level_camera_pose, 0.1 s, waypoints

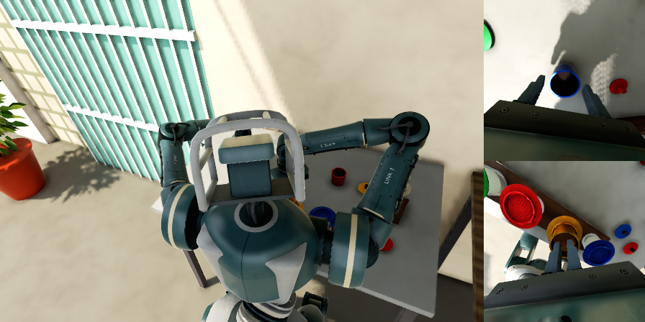R 61 772 660, 0 100 -1, 95 0 31, 11. L -91 903 994, -1 100 0, 65 1 -76, 72. Base. Camera 964, -9 67 74, 99 13 0
R515693415500600499595500531011 L477726498499600500565501424072 B500500500

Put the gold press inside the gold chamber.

R515697415500600500595500531008 L477729498500600500564500423071
